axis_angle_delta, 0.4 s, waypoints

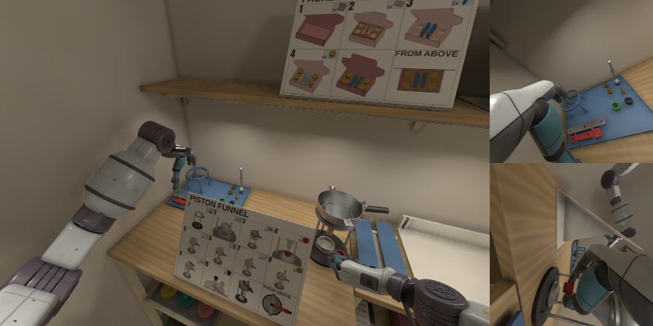R 558 -272 84, 87 1 -50, 2 100 6, 16, tips 21 33 153, 23 81 155, 9 56 78. L 779 331 226, -1 7 -100, -100 3 1, 119, tips 22 30 142, 30 -146 143, 5 -146 144. Base. Camera 139 9 695, 85 9 -52, 10 -99 0

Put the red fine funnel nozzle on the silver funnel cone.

right position: 3.7 0.4 0.2; rotation: -0.34 -0.86 0.39 0.1; gripper: 0.1; thumb: 0.2 1.6 -0.4; index: 0.2 -1.5 -0.4; middle: 0.0 0.0 0.0
left position: 0.0 0.0 0.1; rotation: -0.60 -0.80 -0.02 0.1; thumb: -0.1 0.0 0.0; index: 0.0 0.0 0.0; middle: 0.0 0.0 0.0
base: 0.0 0.0 0.0
